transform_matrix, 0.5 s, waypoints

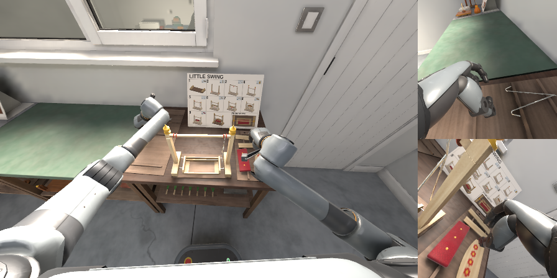R 502 -215 884, 25 -17 -95, 97 3 25, 34, tips 17 22 123, 26 72 125, 6 72 125, -13 40 67. L 745 327 805, 44 -6 -90, 12 -98 12, 20, tips 17 -21 107, 26 -72 109, 6 -44 75, -13 -40 67. Base. Camera 127 -3 1347, 67 -3 -74, -4 -100 0
right matrix: 0.012 0.969 0.247 0.502 0.984 0.033 -0.175 -0.215 -0.178 0.245 -0.953 0.884; gripper: 0.034; thumb: 0.017 0.022 0.123; index: 0.026 0.072 0.125; middle: 0.006 0.072 0.125; ring: -0.013 0.040 0.067
left matrix: 0.890 0.122 0.440 0.745 0.164 -0.985 -0.058 0.327 0.426 0.123 -0.896 0.805; gripper: 0.020; thumb: 0.017 -0.021 0.107; index: 0.026 -0.072 0.109; middle: 0.006 -0.044 0.075; ring: -0.013 -0.040 0.067
base: 0.000 0.000 0.000

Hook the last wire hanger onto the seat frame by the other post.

right matrix: 0.012 0.969 0.245 0.503 0.984 0.032 -0.175 -0.215 -0.178 0.243 -0.954 0.883; gripper: 0.035; index: 0.025 0.072 0.125
left matrix: 0.891 0.123 0.438 0.747 0.164 -0.985 -0.058 0.327 0.424 0.123 -0.897 0.803; thumb: 0.018 -0.020 0.108
base: 0.020 0.000 0.000
